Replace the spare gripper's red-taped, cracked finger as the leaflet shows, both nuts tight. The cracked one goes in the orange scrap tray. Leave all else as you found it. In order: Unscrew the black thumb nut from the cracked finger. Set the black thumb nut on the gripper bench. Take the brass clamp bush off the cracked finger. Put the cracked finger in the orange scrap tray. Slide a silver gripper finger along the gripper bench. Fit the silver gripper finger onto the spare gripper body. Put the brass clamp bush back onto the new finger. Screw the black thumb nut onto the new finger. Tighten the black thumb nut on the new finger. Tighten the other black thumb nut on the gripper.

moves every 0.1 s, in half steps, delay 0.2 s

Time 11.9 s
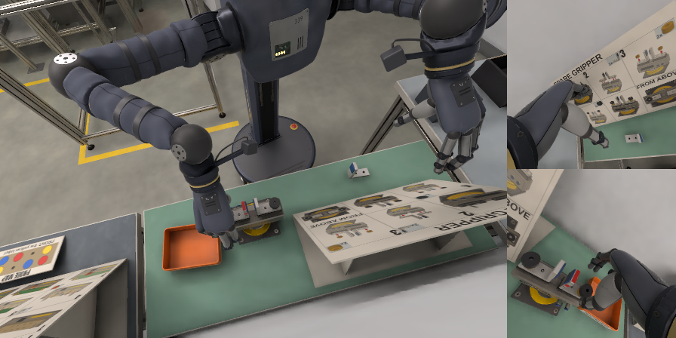C563 R475635281500600500525500403061t513506624i524582625m506582625r490540566l479539559e398582346 L572603312500600500456500590096t515512623i521394624m504394625r487393622l472396602e614585388

R488498474
R499500472t501509500
R512500474t502509501
R520498480t504509501
R527498490
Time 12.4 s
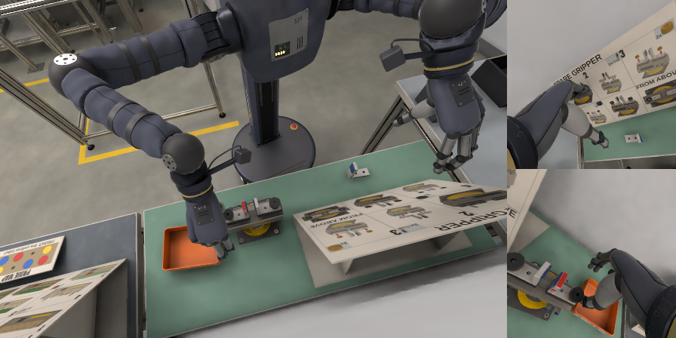C563 R472635276500600500525500403058t511509624i524582625m506582625r490540566l479539559e398582345 L572603312500600500456500590096t515512623i521394624m504394625r487393622l472396602e614585388

R527500502t505504500
R525500510t504499500
R519498519t504497500
R511500524t503494500
R500500526t500494500
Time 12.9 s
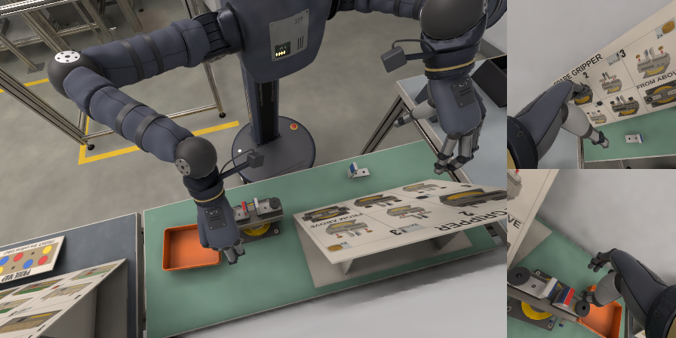C563 R478635275500600500525500403049t516518624i524582625m506582625r490540566l479539559e403578342 L572603312500600500456500590096t515512623i521394624m504394625r487393622l472396602e614585388

R490502525t499492500e481518512
R482502521t497490500
R473502513t495490500
R471500502t494492500
R470500490t492495500
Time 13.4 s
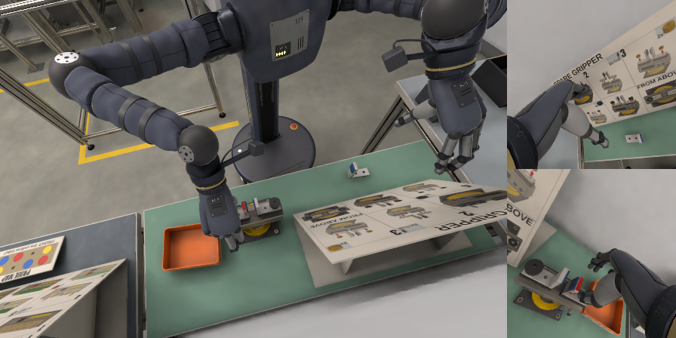C563 R477635280500600500525500403054t520513624i524582625m506582625r490540566l479539559e401580344 L572603312500600500456500590096t515512623i521394624m504394625r487393622l472396602e614586388

R478500481t492500499
R486502474t493504499
R499500472t495507500
R509500473t498508500
R519498481t501508501
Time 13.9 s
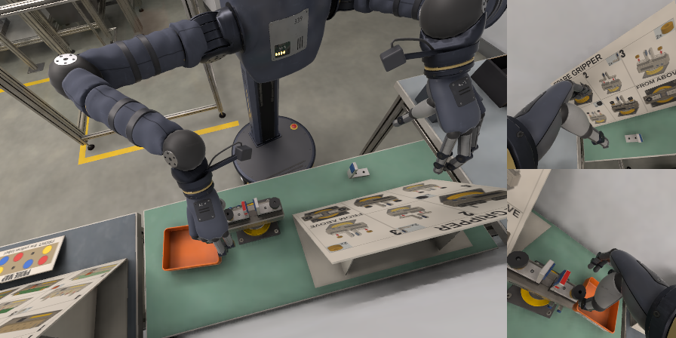C563 R472635277500600500525500403063t512504624i524582625m506582625r490540566l479539559e398582346 L572603312500600500456500590096t515512623i521394624m504394625r487393622l472396602e614585388

R524498489t504506500
R526498500t506506501
R525500510t508504501
R522500519t509500501
R514502526t509496501
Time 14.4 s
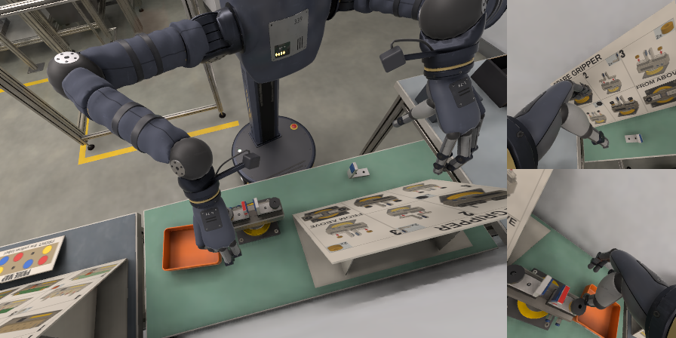C563 R476635274500600500525500403051t509516624i524582625m506582625r490540566l479539559e403578343 L572603312500600500456500590096t515512623i521394624m504394625r487393622l472396602e614585388

R502502529t507492501
R489502528t503491500
R481502522t500490500
R475502513t496491500
R472500504t494492500
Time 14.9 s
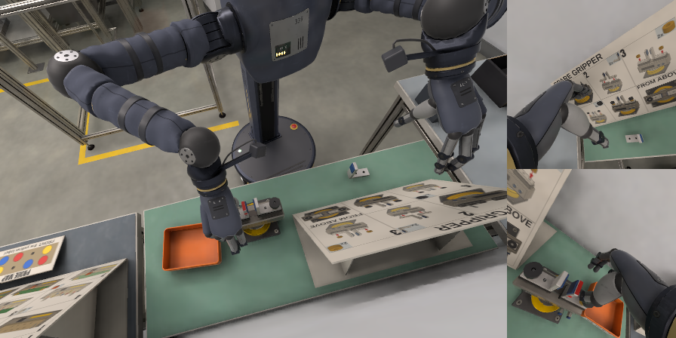C563 R478635279500600500525500403052t522515625i524582625m506582625r490540566l479539559e402578343 L572603312500600500456500590096t515512623i521394624m504394625r487393622l472396602e614585388

R471502492t492495500
R477502482t490499499
R484500475t491504499
R497500473t496507500
R511500476t499506500
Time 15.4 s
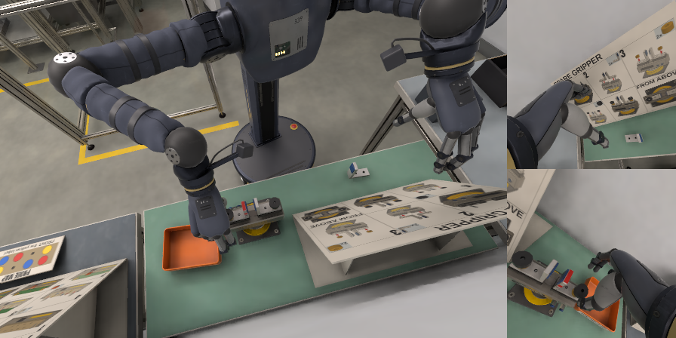C563 R472635278500600500525500403064t513503624i524582625m506582625r490540566l479539559e398582346 L572603312500600500456500590096t515512623i521394624m504394625r487393622l472396602e614585388

R518500484t501505500
R523500492t503504500e518492484
R524500501t505502501
R525500510t506499501
R520500520t506497501
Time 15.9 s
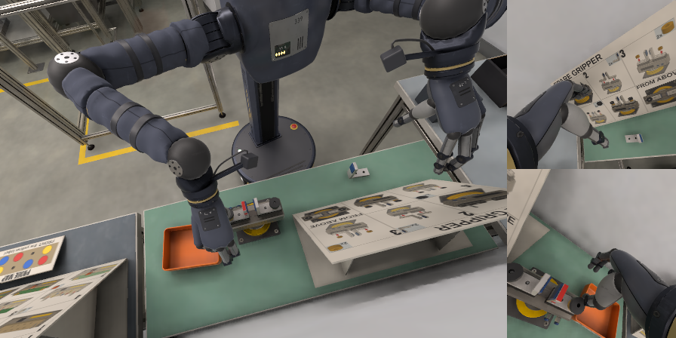C563 R475635273500600500525500403053t510514623i524582625m506582625r490540566l479539559e402579343 L572603312500600500456500590096t515512623i521394624m504394625r487393622l472396602e614585388

R510500527t504495501
R498500527t502493500
R488500526t500494500
R481502519t498495500
R476502511t496497500
